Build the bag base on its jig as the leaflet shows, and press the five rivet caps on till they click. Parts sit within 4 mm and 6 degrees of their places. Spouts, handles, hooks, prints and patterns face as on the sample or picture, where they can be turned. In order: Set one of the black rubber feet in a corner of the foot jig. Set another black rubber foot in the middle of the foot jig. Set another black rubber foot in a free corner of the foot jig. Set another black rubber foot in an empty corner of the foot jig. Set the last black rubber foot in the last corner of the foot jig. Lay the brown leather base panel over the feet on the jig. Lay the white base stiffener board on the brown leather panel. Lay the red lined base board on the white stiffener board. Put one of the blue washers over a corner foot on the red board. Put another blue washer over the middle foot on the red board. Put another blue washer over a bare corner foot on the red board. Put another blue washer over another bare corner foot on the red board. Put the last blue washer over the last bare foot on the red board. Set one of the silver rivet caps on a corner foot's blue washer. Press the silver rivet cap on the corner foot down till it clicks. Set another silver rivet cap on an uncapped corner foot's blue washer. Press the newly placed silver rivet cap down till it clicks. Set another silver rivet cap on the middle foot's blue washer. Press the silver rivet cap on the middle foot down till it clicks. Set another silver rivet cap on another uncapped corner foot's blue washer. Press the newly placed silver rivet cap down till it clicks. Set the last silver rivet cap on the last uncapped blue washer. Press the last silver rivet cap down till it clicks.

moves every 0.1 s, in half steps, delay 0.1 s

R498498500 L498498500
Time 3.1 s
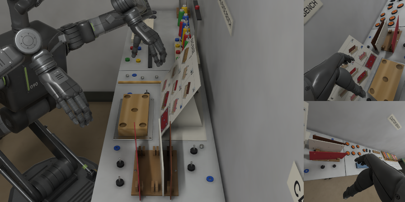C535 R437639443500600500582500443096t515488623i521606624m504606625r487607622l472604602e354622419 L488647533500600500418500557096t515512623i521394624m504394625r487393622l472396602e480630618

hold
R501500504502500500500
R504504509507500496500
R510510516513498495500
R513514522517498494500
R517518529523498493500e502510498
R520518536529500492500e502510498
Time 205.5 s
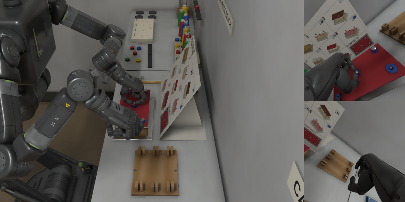C535 R472663442500600500600500496015t518526607i517568608m506543574r490540566l479539560e392665421 L474694525500600500400500504004t518467607i519442609m507455563r490457557l478458551e449657605

hold
L498506502
L498516502t500493496r499499499
L498514502
Lt500495497i500505498
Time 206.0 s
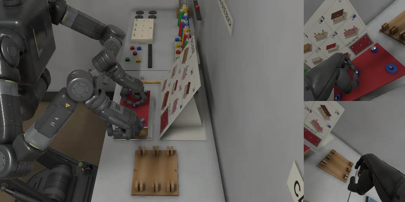C535 R472663442500600500600500496015t518526607i517568608m506543574r490540566l479539560e392665421 L474695525500600500400500504004t518467607i519442608m507455563r490457556l478458551e448658605

R500498502 L498508502i500504498m500501502r500501501l501501501
hold
Lm500501503r500501502l501501502
Lt500498499i500503499m500500501r500500501l500500501
L498506502t500500501i500501500m500499498r500499499l500499499
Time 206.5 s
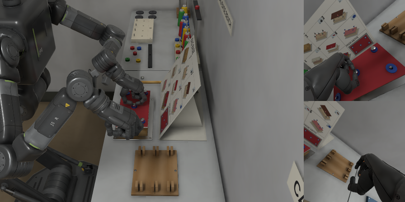C535 R472663442500600500600500496015t518526607i517568608m506543574r490540566l479539560e392665421 L474695525500600500400500504003t517467606i518441608m507456566r490458558l478459553e448658605

L498504502t500501500i500499500m500499498
Lt500502500i500498500
L498496502t500503500i500497500
L498480502t500504501i499496501e508486498
L498462517500502500500t500506500i499493500m500501504r500501502l500502502e511478514
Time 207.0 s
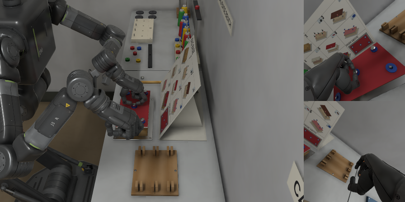C535 R472663442500600500600500496015t518526607i517568608m506543574r490540566l479539560e392665421 L474695525500600500400500504007t517469606i518439607m507455564r490457557l478458551e448658605

L493450543500508500500t500504500i499494500m500500506r500503504l500501502
L489462578500516500500m500500506r500503504l501502506
L485488608500524500500m500500506r500503504l500500504
L481516627500532500500r500501503l500500502e445478656
L480528631500536500500m500501503l500500502e423466663
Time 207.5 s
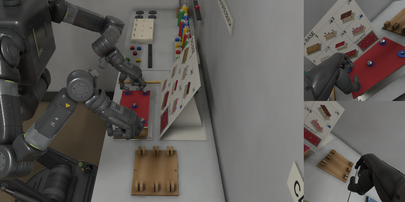C535 R472663442500600500600500496015t518526607i517568608m506543574r490540566l479539560e392665421 L472688542500600500401500517015t517474606i517432608m507456572r490461562l478460556e447653621

L480532630500540500500r500500502e406454656
L479532628500540502500r500500502e392442643
L479534628500540502500l501500501e386432624
L482534631500540500500r500499501l501500501
L482534631498536500500r500499501
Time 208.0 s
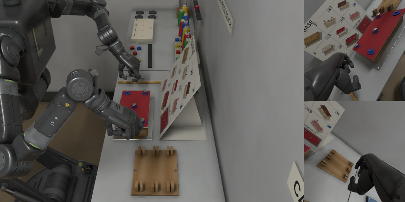C535 R472663442500600500600500496015t518526607i517568608m506543574r490540566l479539560e392665421 L467696574500600501413499550014t518474606i517432608m507457574r490461565l478460558e424641658

L482532629498532500500r500499501l500501501
L483530618500524500500
L488526603500516500500
L492518575
L496510546
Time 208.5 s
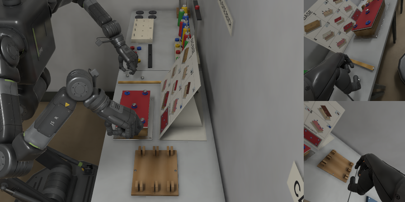C535 R471663442500600500600500496015t518526607i517568608m506543574r490540566l479539560e392665421 L463704604500600500426500567014t517474606i517432608m507457574r490460566l478461560e400625673

L497506521
hold
L500500500500500500500
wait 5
L502500498
hold
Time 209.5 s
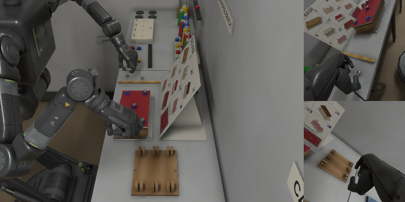C535 R472663442500600500600500496015t518526607i517568608m506543574r490540566l479539560e392665421 L463705608500600500426500567014t517474606i517432608m507457574r490460566l478461560e396622674

hold
hold
L500512498
L500524498
L500528498
L502524500
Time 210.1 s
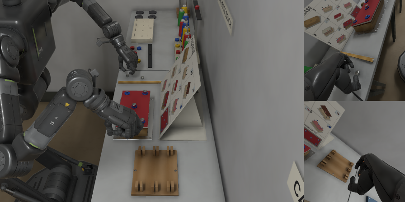C535 R472663442500600500600500496015t518526607i517568608m506543574r490540566l479539560e392665421 L462708608500600500426500567014t517474606i517432608m507457574r490460566l478461560e397623674

L500516500
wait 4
L502498500
hold
L502498502
hold
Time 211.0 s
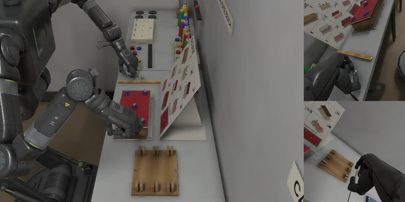C535 R472663442500600500600500496015t518526607i517568608m506543574r490540566l479539560e392665421 L463711607500600500426500567014t517474606i517432608m507457574r490460566l478461560e398625673

hold
hold
Lt500495500i501505500
hold
Li500505500
Lt500498500i500505500
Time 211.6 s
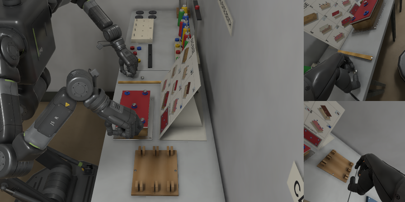C535 R472663442500600500600500496015t518526607i517568608m506543574r490540566l479539560e392665421 L463711608500600500426500567008t518470606i518437608m507457574r490460566l478461560e398625673

Li500505500
Lt500498500i501505500
Lt500497500i500502500
Lt500499499i500501499
Lt501498498i501503498m500500498r500499498l501499498
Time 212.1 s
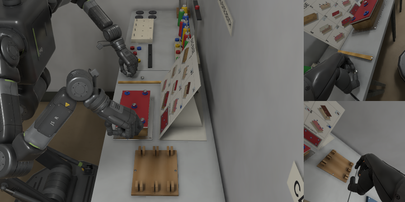C535 R472663442500600500600500496015t518526607i517568608m506543574r490540566l479539560e392665421 L463711608500600500426500567004t517468607i518441608m507457574r490460566l478461560e398625673

Lm500500497r500500497
L501494496t501496498i501504498m500500497r500500497l501500497
L502482489m500500497r500500497l500500498
L504468470500502500500i500505499m500500497l500500498
L503456442500504500500t500496498i501505498m500500497r500499497l500499498
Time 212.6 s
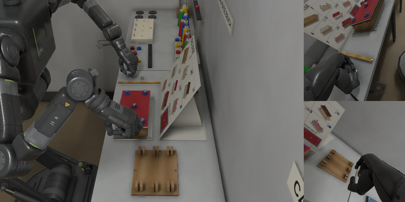C535 R472663442500600500600500496015t518526607i517568608m506543574r490540566l479539560e392665421 L463709606500600500426500567003t518467606i519441608m507457570r490460562l479461556e398625673

L505452413500508500500i501506497m500500497l500499498
L507448392500512500500e564526475
L509448383500514500500t500495497i501507496m500500497r500499497l500499498e580530466
L508450381500514500500e588532456
L506452382500516500500
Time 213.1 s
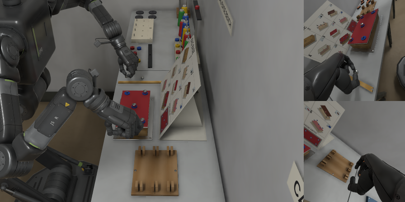C535 R472663442500600500600500496015t518526607i517568608m506543574r490540566l479539560e392665421 L464697582500600500432500574003t518467607i519442608m507457565r490459558l478459553e410630669

L506450382500516500500m500499498r500499498l500499498
L507454386500512500500
L507462394500508500500
L506478415
L502502446
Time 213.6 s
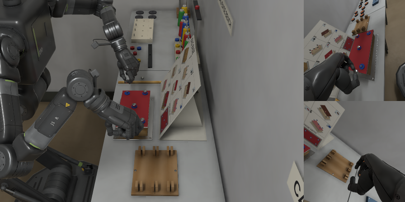C535 R472663442500600500600500496015t518526607i517568608m506543574r490540566l479539560e392665421 L466686552500600500441500580004t518467607i518442608m507456563r490458556l478458551e436638649

L501514477
hold
L498502502
hold
hold
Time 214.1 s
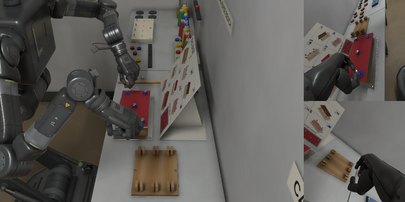C535 R472663442500600500600500496015t518526607i517568608m506543574r490540566l479539560e392665421 L466688549500600500440500580004t518467607i518442608m507456563r490458556l478458551e438640646

hold
L500498500500502500500
L500506502
L500518502e500502500
L500526502
L500524500
L498522500
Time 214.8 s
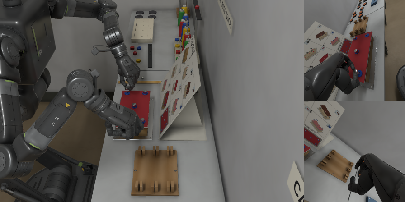C535 R472663442500600500600500496015t518526607i517568608m506543574r490540566l479539560e392665421 L466692549500600500441500581004t518467607i518442608m507456563r490458556l478458551e438641646

L500518500
L500512502
hold
hold
Lt500496498i501505497
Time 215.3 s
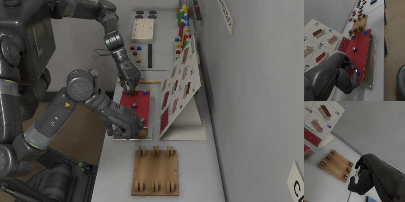C535 R472663442500600500600500496015t518526607i517568608m506543574r490540566l479539560e392665421 L467695548500600500441500581004t518467606i518441608m507456563r490458556l478458551e437643646

L498502502t500499499i500502499
Lt500501500i500499500
L500498502t500502500i500499500
L500486502t500503501i500498500
L502474500t500503500i500497500
L510478488t500504501i499494500m500501504r500502502l500501501
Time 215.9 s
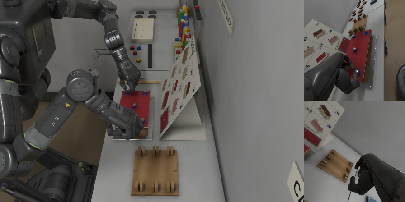C535 R472663442500600500600500496015t518526607i517568608m506543574r490540566l479539560e392665421 L467693549500600500441500581007t518469607i518440608m507456563r490458556l478458551e437642646

L517492476t500502500m500501507r500502506l501502505
L524502468m500501507l500501503
L524506468m500500506l501502505
L514512480m499500504r500500502l500501504
L505522495m499500503r500500502
